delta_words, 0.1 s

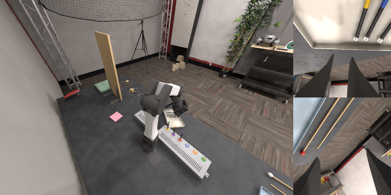R 600 479 -34, 59 67 45, -15 -46 87, 75. L 235 594 509, 52 85 -8, 16 -1 99, 27. Camera 656, 0 64 77, 100 0 0

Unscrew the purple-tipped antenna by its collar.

R right 0 tipaway 0 L left 3 up 24 near 37 tipaway 3 cw 10 tipleft 6
